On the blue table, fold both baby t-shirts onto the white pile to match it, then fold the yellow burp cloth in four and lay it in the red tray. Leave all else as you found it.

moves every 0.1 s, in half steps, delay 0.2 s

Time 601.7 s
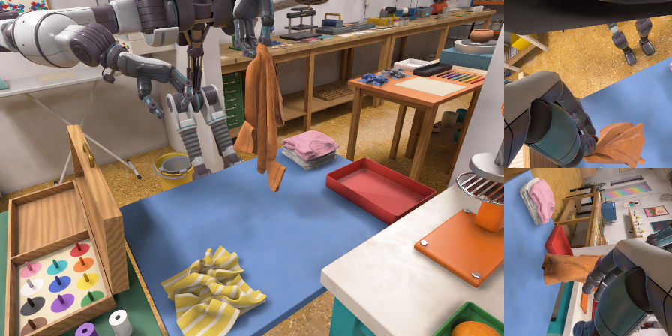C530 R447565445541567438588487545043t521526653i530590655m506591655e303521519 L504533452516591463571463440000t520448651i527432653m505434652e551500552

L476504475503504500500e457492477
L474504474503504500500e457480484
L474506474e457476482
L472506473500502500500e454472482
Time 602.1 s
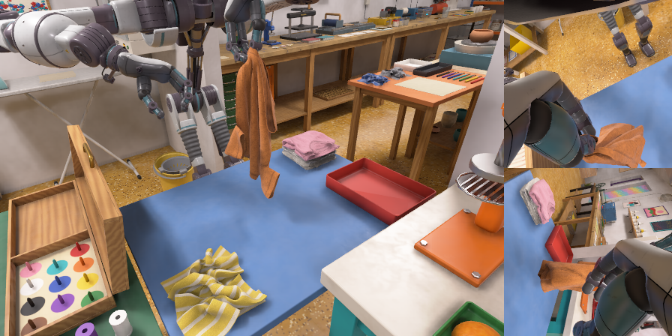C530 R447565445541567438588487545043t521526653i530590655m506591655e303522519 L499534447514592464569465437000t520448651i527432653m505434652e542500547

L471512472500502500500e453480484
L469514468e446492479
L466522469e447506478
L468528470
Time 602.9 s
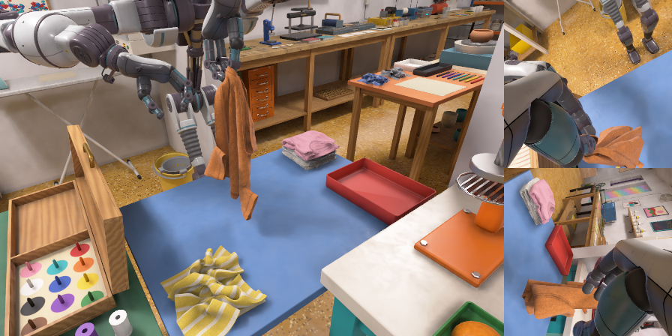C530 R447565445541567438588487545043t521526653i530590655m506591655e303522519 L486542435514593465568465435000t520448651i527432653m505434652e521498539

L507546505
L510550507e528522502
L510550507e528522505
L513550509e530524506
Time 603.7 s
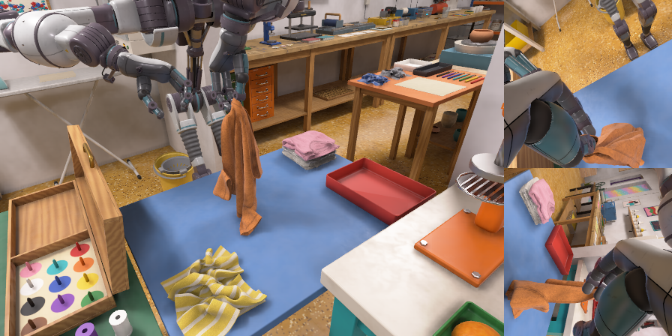C530 R447565445540568439589487544043t521526653i530590655m506591655e303521519 L489561436514592464568465436000t520448651i527432653m505434652e528507540

R501506491510504502500 L527542517504500508500
R502510490510504502500 L528540520504500508500
R504512491509504504500 L529540521505502506500e531522515
R505512489509502504500 L528538520505502506500
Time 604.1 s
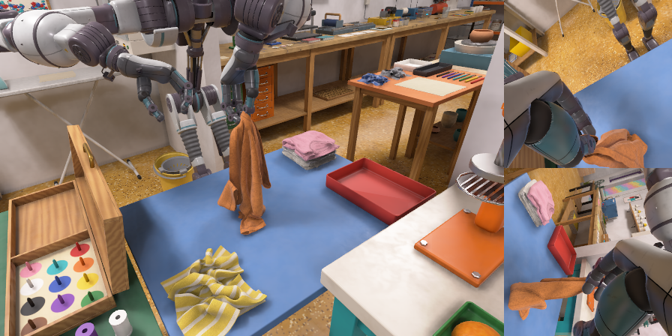C530 R447567443538573443590486541043t521526653i530590655m506591655e305521517 L494570440509594467569471434000t520448651i527432653m505434652e534514542

R504512488510502502500 L528536520505500506500
R506514487512504504500 L528538520505500506500
R506514487514504505500 L529538518504500505500
R510516485515504503500e520488475 L529536518503500507500
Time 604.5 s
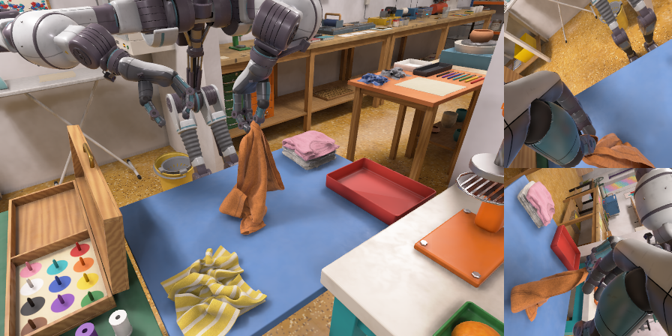C530 R448570441535578448591485538043t521526653i530590655m506591655e308520514 L500579444504596471570476433000t520448651i527432653m505434652e541519544

R512518484515506503500 L528534520503500507500
R513520482517506504500 L528534520504498505500
R514524483517504504500 L525534520504498505500
R515522479515504503500 L526532518m501509496
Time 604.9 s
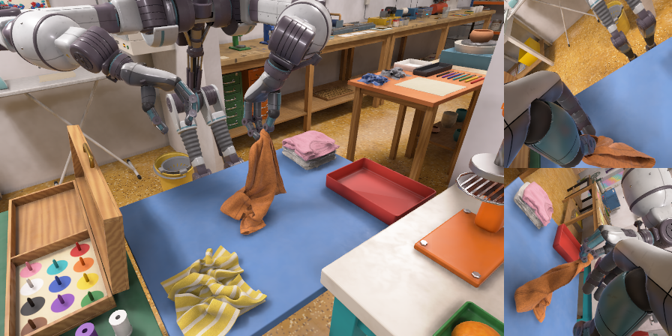C530 R450573438531584456593484533043t521526653i530590655m506591655e312519509 L506586448500596473571481433000t520448651i527432653m505434652e547525548

R517522480515504503500 L526530518502500504500
R517524480515504503500 L528530520504500505500
R517524480514504505500 L526530518504498505500
R517522480514506505500 L525526517
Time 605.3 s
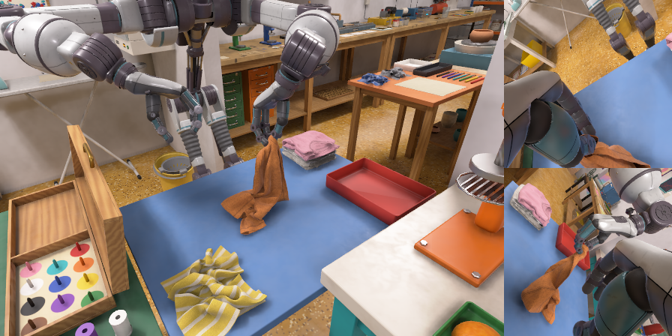C530 R453579435527590465594482529043t521526653i530590655m506591655e318518503 L511593453497597475572484433000t520448651i527432653m505434652e552530552

R515522482512506504500 L523526519503498502500
R517520483512506504500 L523524519
R517518483510506502500 L525524517502498501500
R520520482510506502500 L523522516502498501500
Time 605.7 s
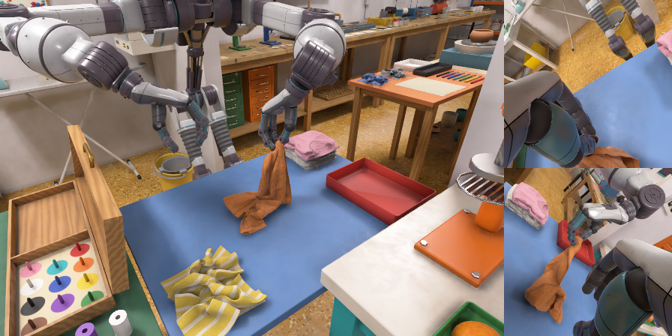C530 R456584431523594474596483523043t521526653i530590655m506591655e325517497 L516599457495597477574487434000t520448651i527432653m505434653e556534555

R520520485510506502500e533494477 L520522517503498502500
R520518485510506502500 L521520515
R519518484508506503500 L520518514502498501500
R518518485508504503500 L518516513e515504513
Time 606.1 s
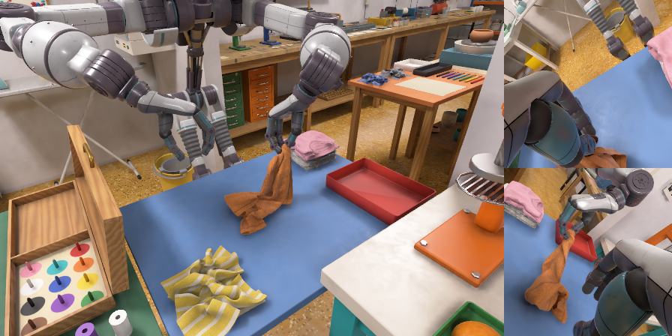C530 R460588428520596481597483518043t521526653i530590655m506591655e332517493 L521604460495597478575489434000t520448651i527432653m505434653e560538558

R518516488508504503500 L518516513502498501500e514502515
R515516489508504503500 L518514513
R517514490506504502500 L514512512500498503500
R515514489506504502500 L512514511
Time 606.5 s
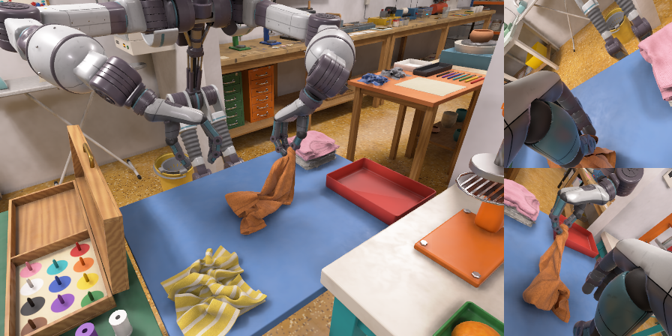C530 R463592425518597485598484514043t521526653i530590655m506591655e338517489 L525607463494597478576490435000t520448651i527432653m505434653e563539561

R512510489504504501500 L513512509
R506506495503502500500
hold
R500500500
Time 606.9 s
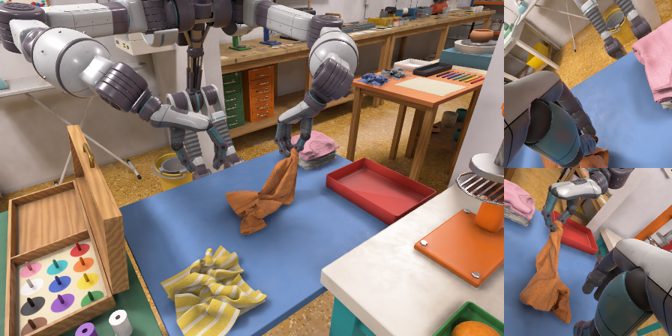C530 R467595423517598490598484510043t521526653i530590655m506591655e343517486 L528610465493597478576491436000t520448651i527432653m505434653e565541564

hold
hold
L499502502
R506502499500498500500 L495504507500498500500
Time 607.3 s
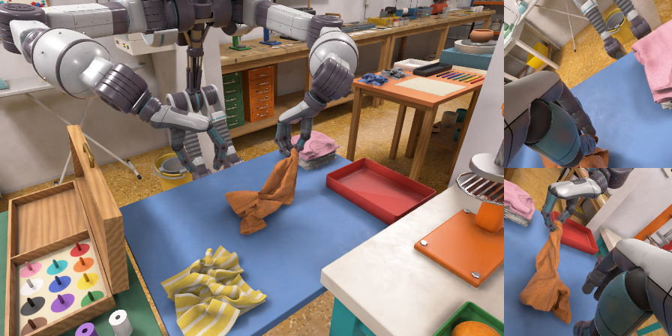C530 R467595423517598490598484510043t521526653i530590655m506591655e343518486 L528610465493597478576491436000t520448651i527432653m505434653e565541564

R512504496500494500500 L490506510500494500500
R518506495500492500500 L486508512499492502500
R523508495500490500500 L482510515499490502500
R525512496500488500500 L479512519499488502500
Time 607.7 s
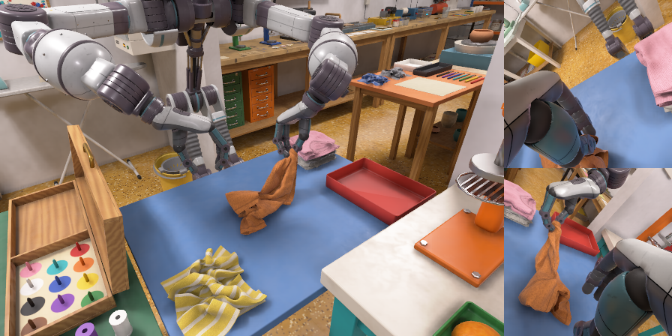C530 R469595422517598490598484513043t521526653i530590655m506591655e344518485 L526611467494597478578491438000t520448651i527432653m505434653e567542565

R527512492500488500500e536506484 L476514520499488502500e523506526
R527512492500486500500e542506483 L477516523498488503500e523506526
R529512494500486500500 L477514523498488503500
R529512494500486500500 L475514522499488502500
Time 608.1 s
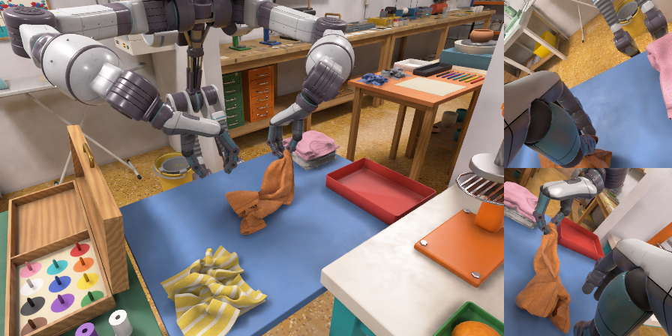C530 R473597422518598492597484520043t521526653i530590655m506591655e351520482 L522613470495597477583491444000t520448651i527432653m506434653e571544569

R529512494500488500500 L475514522499488502500
R526512494500488500500 L476512520496488502500
R523510495500490500500 L482512519498490503500
R520508497500492500500 L484510516499492502500
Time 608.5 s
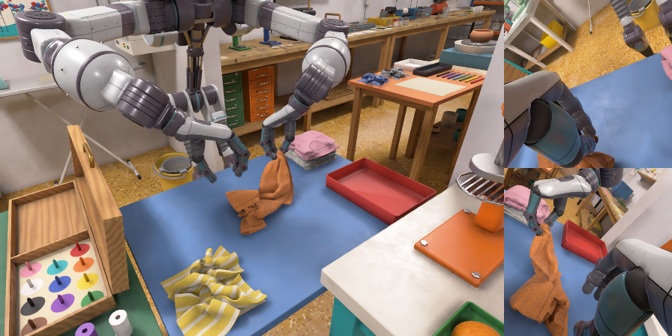C530 R480600420519598494594484531043t521526653i530590655m506591655e360523479 L516617475497597475588491453000t520448651i527432653m506434653e575546575

R515506496500494500500 L486506512499494502500
R507504497500496500500 L493502507
hold
R500500500
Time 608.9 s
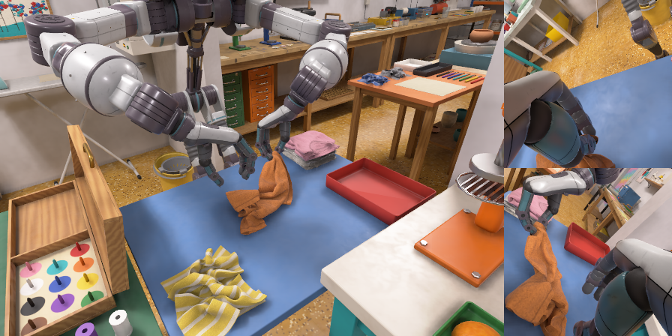C530 R484602419519598496592484536043t521526653i530590655m506591655e366525477 L513618478498596474591491459000t520448651i527432653m506434653e577548579

hold
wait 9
R510502502497496500500
R522504503496492502500m500499500
R531506505495490504500e533494491
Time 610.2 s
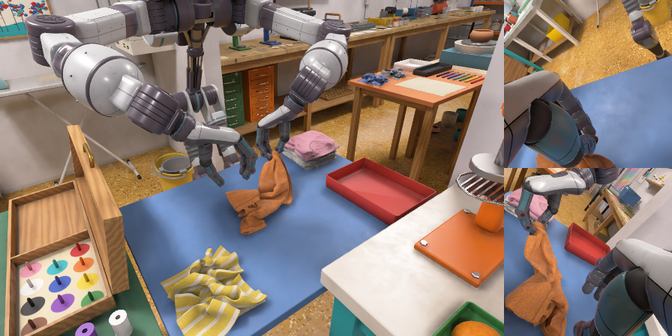C530 R484602419519598496592484536043t521526653i530590655m506591655e366525477 L513618478497596474590491458000t520448651i527432653m506434653e578548579

R534506507493490503500e533492491
R539508510492488504500
R539510510489484505500i500499500
R544514511489482505500
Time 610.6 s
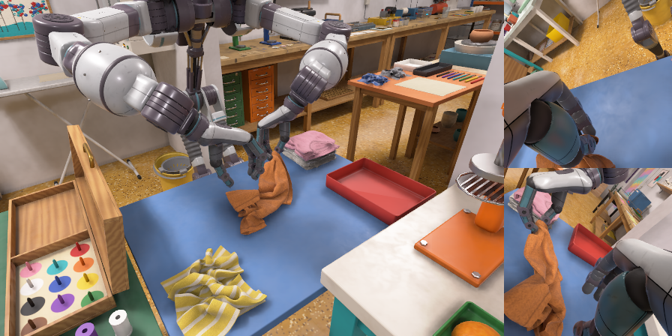C530 R491603421517598493589487544043t521526653i530590655m506590655e372525475 L513618478497596474590491458000t520448651i527432653m506434653e578548579

R544518511489484505500
R544520511489484505500t500501500e549498493
R544522514488482506500m500499500
R541522514488480506500 L500500500
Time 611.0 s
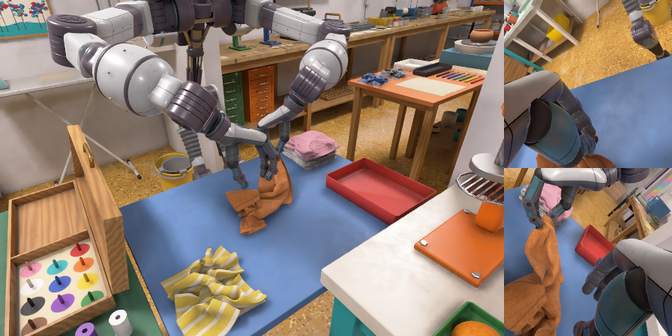C530 R500607423515598487583494555042t521526653i530589655m506590655e382525474 L513618478497596474590491458000t520448651i527432653m506434653e578548579

R538528515488480506500i500499500
R537528517487482505500
R535528517487482505500
R529530518489484505500e537502499
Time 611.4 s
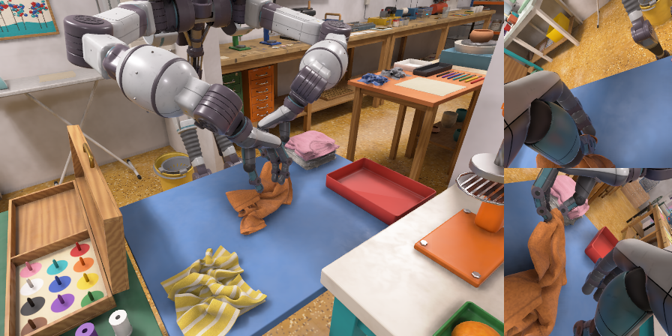C530 R509612426513597481574503567041t521527653i530589655m506589655e392526473 L513618478497596474591491458000t520448651i527432653m506434653e578548579

R529530518492488504500e534502500
R526530516e527508500
R521534515e522516501
R518534513e518518503
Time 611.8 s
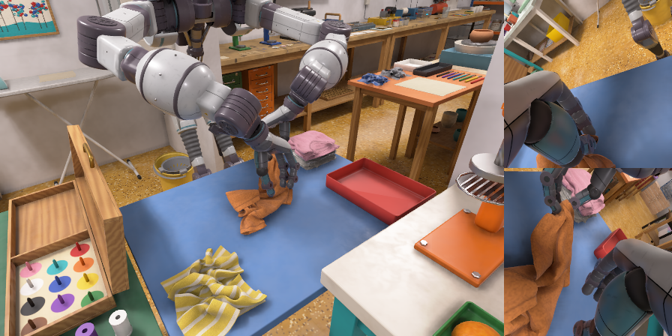C530 R515618429513596475567510574041t521527653i530588655m506589655e400527472 L513618478497596474590491458000t520448651i527432653m506434653e578548579

R517534514e518518503
R514532512
R510532510
R509526509
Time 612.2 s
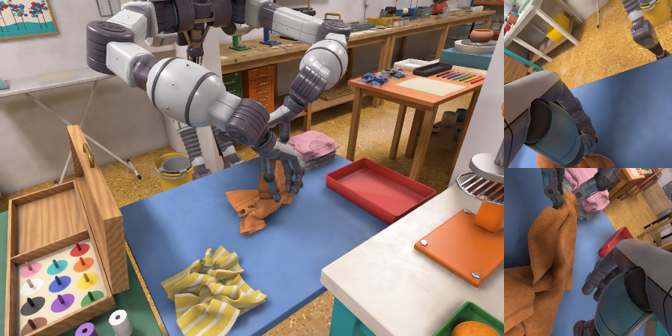C530 R519625432512596475567510574041t521527653i530588655m506589655e405531473 L513618478497596474591491458000t520448651i527432653m506434653e578548579

R507520507
R504512505
hold
R500500500
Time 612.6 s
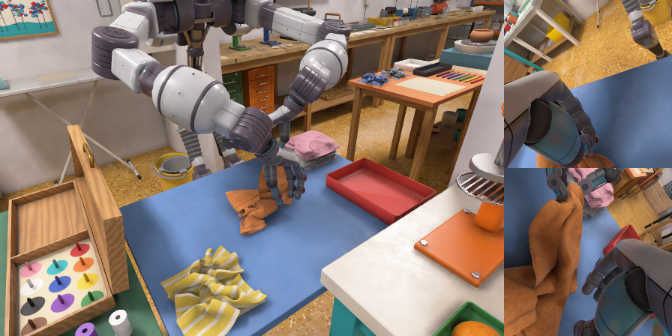C530 R521631434512596475567510574041t521527653i530588655m506589655e407534473 L513618478497596474591491458000t520448651i527432653m506434653e578548579

R500500500500498500500
hold
R500500500
hold
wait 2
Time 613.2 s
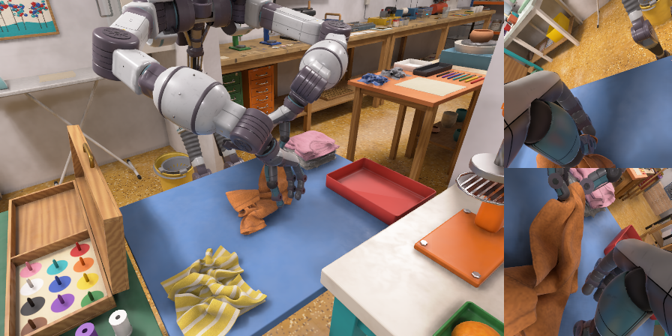C530 R521631434513596475566510574041t521527653i530588655m506589655e407535474 L513618478497596474590491458000t520448651i527432653m506434653e578548579

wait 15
R499502502
R498506503
R498508506
R497508508
R498508506
R497510505500502500500
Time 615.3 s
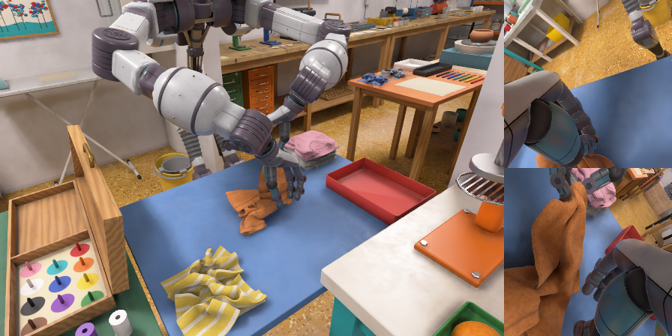C530 R521632435513596475566510574041t521527653i530588655m506589655e406535474 L513618478497596474590491458000t520448651i527432653m506434653e578548579

R498510506
R498512503e500498500
R499512504
R500510503
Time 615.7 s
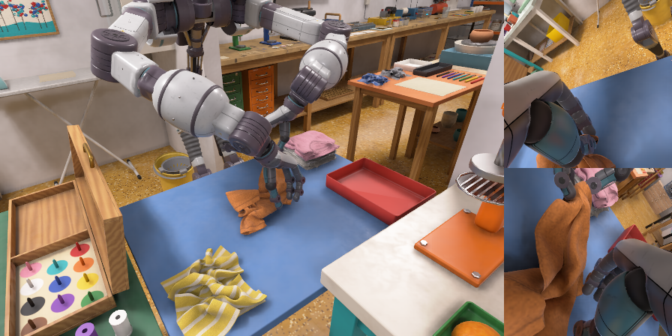C530 R520634436512596475567510574041t521527653i530588655m506589655e405536474 L513618478497596474590491458000t520448651i527432653m506434653e578548579

R499510502
R499512502
R499512502
R500512500
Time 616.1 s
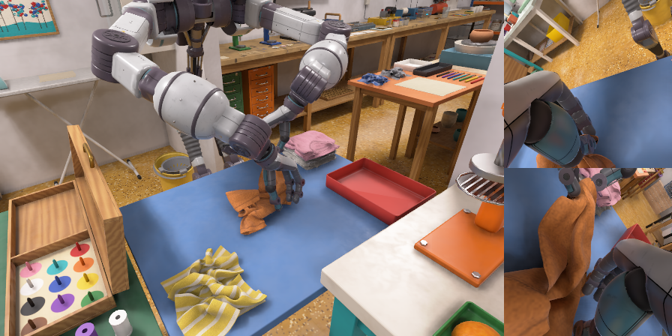C530 R520636437512596475567510574041t521527653i530588655m506589655e406536474 L513618478497596474590491458000t520448651i527432653m506434653e578548579

R500512500
R500500500
Ri500501500
Ri500502500
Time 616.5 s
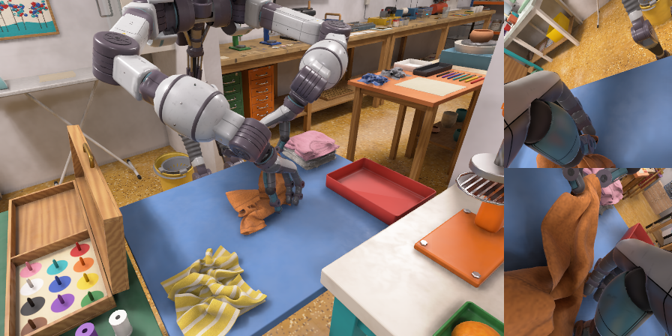C530 R520638437513596475567510574040t521527653i530587654m506589655e406538474 L513618478497596474591491458000t520448651i527432653m506434653e578548579

hold
hold
hold
hold
hold
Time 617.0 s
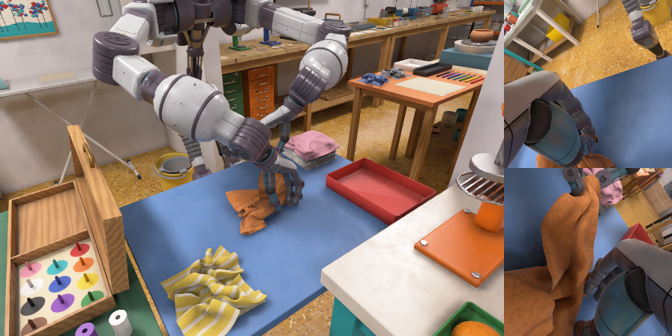C530 R520638437513596475567510574041t521527653i530588654m506589655e406538474 L513618478497596474590491458000t520448651i527432653m506434653e578548579

R501502498
Ri499500501
R500504500
hold
Ri500501500
hold
Ri501502500
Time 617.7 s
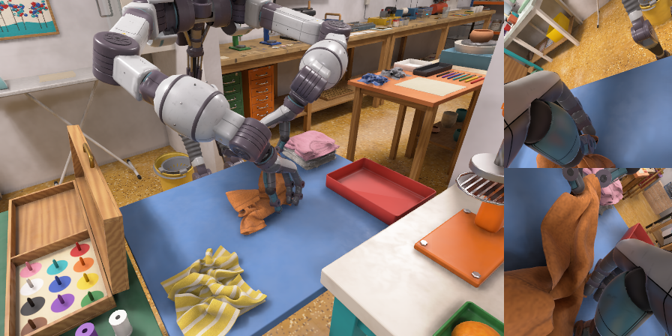C530 R520638437513596475567510574040t521527653i529588655m506589655e406538474 L513618478497596474590491458000t520448651i527432653m506434653e578548579

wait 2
R503504495 L504500498
R506504492 L508500496
R508504489 L509502494502498501500
R509504487 L509502494
R510504485 L512502494500498500500
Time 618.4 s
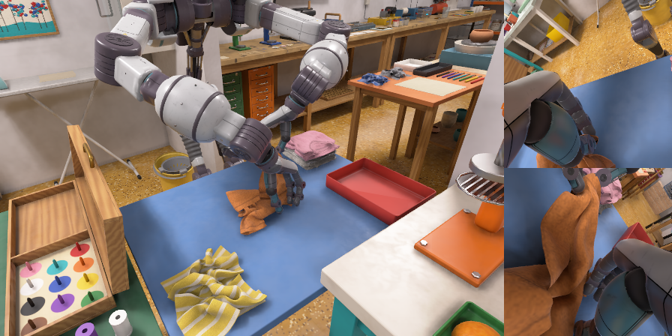C530 R521638436513596476566510574041t521527653i530588655m506589655e407539474 L514618478497596474591491458000t520448651i527432653m506434653e578548579

R512504486 L513502492500498500500
R512504486 L513502492502496501500
R512504486 L512502494
R512504486 L515502493499498502500
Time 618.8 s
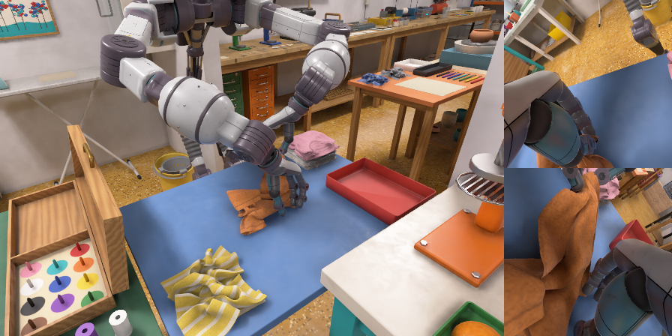C530 R523638433513596476566510574041t521527653i530589655m506589655e410540475 L517619476497597474591492460000t520448651i527432653m506434653e577549579

R512504486 L513502492499498502500
R512504486 L512500494
R511504488 L509500494500498500500
R508504489i500501500 L511502495
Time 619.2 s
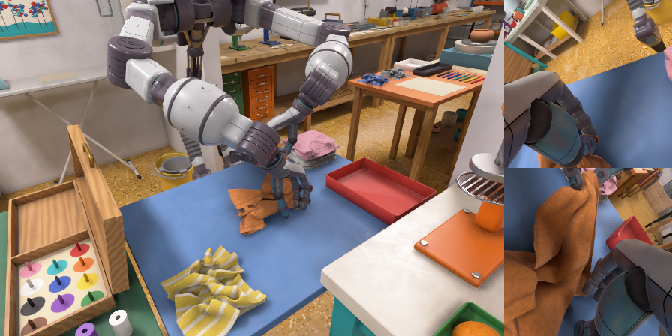C530 R525638430513596476566510574041t521527653i530589655m506589655e414541475 L519619475496597474592493462000t520448651i527432653m506434653e577549579

R507504490 L509502494502498501500
R506504492e513494502
Re507492500
hold
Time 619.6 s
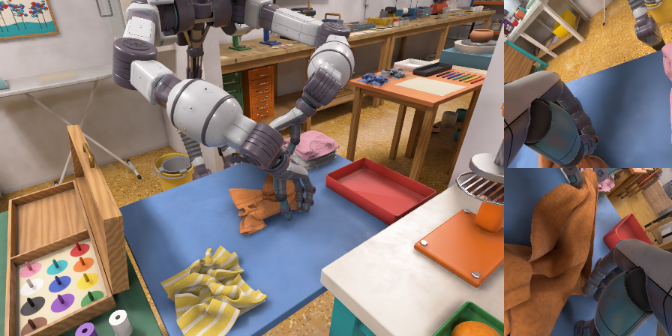C530 R527638429513596476567510574041t521527653i530589654m506589655e417542476 L521619474496597475593494463000t520448651i527432653m506434653e577550579

R500504500499500502500
hold
hold
R498504499
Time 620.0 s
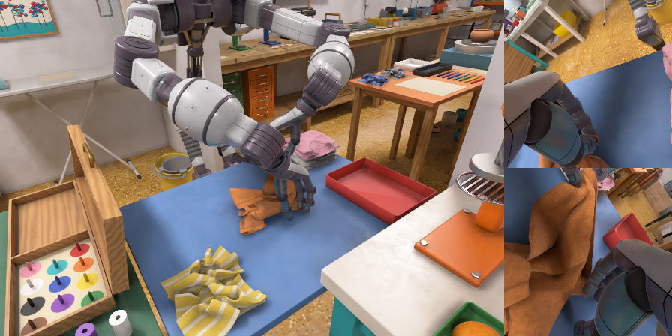C530 R527638428512596475566510574041t521527653i530589654m506589655e419541476 L521619474496597475593494463000t520448651i527432653m506434653e577550578

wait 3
R498494496 L498494499
R499484492 L497488498498502499500
R500476490i500499500 L495482497498504496500e501482496
R499472492i500499500 L495480497500504497500e499480492
R495468489 L495474497498504499500
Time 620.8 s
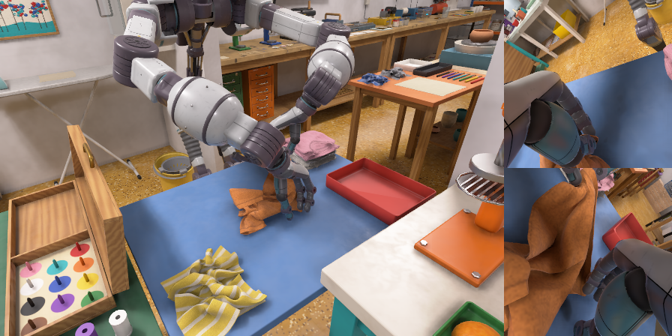C530 R527636427512596475566511574041t521527653i530589655m506589655e418541476 L521618474496597474592494462000t520448651i527432653m506434653e577549578

R493468490 L495472497498504499500
R490468490501502498500 L492470497498506496500
R487468491505504496500 L491466496499508494500
R481470489508506496500 L491462496499508492500
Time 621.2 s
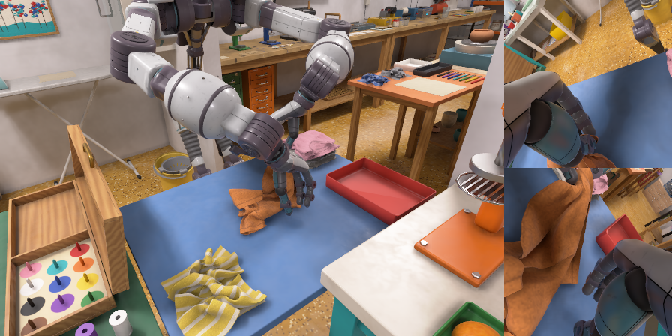C530 R526630425512596475567511574041t521527653i530588655m506589655e417537475 L520613473497596473591491460000t520448651i527432653m506434653e577545577

R475470487511506495500 L490458498499510492500e496466485
R470470486511506495500e471490496 L488456499499510492500e496462485
R466470486512506494500e466490496 L488452499499510492500e495464487
R462470485512508494500 L487450501499510492500e493464485
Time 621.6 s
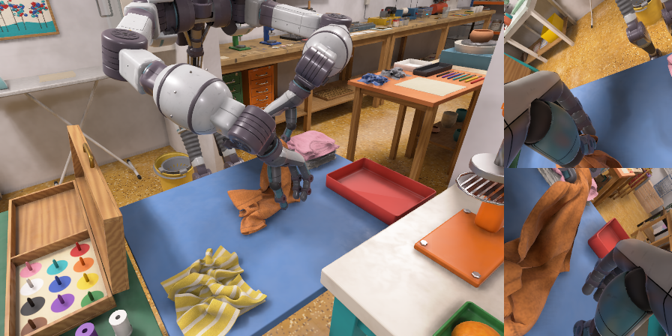C530 R522624423514597479570505572041t521527653i530588655m506589655e412536474 L518605472501596472588486454000t520448651i527432653m506434653e576540575

R458472487512508494500 L487448501499510492500
R455472488512508494500 L487446501500510490500
R454474489512508494500 L486446502500512490500
R455470490513508492500 L486444502498512489500e492458487
